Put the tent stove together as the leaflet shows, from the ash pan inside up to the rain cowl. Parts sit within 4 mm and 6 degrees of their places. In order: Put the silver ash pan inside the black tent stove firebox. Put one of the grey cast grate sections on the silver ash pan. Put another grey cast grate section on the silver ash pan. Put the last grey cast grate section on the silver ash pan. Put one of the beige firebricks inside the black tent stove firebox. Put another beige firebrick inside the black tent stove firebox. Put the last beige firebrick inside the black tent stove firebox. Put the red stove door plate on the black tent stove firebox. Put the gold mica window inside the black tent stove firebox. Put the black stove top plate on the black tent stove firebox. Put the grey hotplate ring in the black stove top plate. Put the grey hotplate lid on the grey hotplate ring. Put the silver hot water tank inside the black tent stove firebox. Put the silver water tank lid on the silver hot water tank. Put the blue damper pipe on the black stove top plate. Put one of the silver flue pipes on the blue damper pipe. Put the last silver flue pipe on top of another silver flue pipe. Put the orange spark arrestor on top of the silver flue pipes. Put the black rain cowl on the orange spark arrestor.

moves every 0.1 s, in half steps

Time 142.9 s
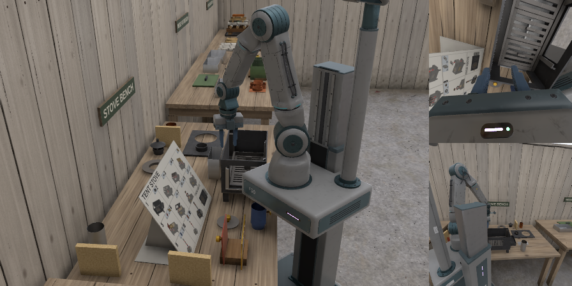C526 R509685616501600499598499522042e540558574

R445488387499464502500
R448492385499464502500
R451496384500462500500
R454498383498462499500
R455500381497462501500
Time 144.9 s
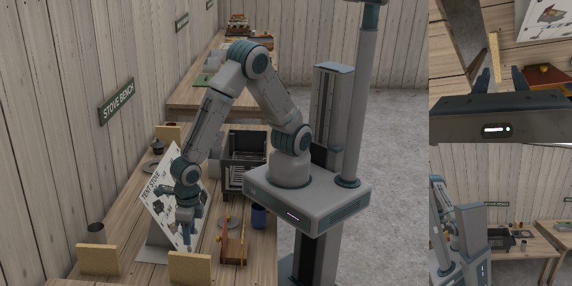C526 R476704497501600501519499598042e520573526

R497546482
R499524495
hold
hold
hold
hold
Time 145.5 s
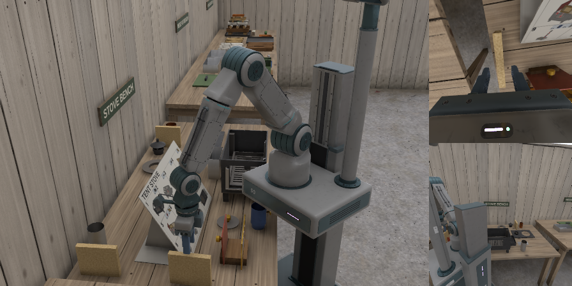C526 R476709495501600501519499598042e516577523

R500516500
R500532500
R500536500
R499530502
R499522502
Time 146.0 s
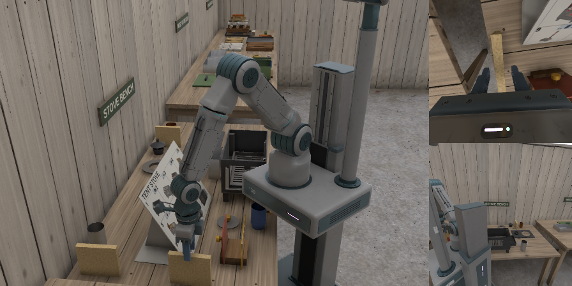C526 R476716496501600501519499598042e513581520

R500516500499500502485
hold
hold
R500500500
R500500500500498500473
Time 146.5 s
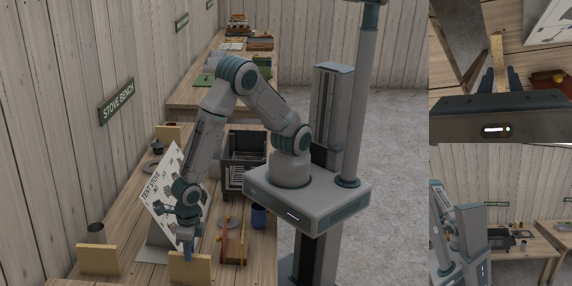C526 R476717495500600500519500598017e512582519

hold
R500500500
hold
R500496500
R500474500
R500446500
R502412508500502500500
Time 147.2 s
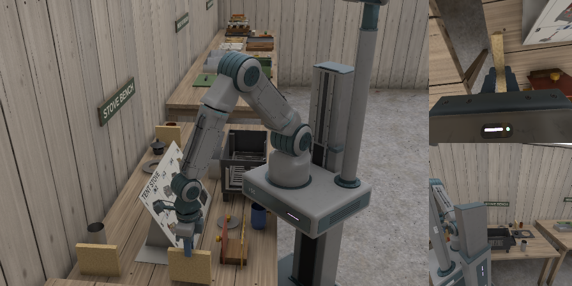C526 R476712495500600501518500598017e515579521

R504390516500504500500
R508386533500506500500e556438569
R512392549500510500500
R516408570500516500500
R523422586500522500500
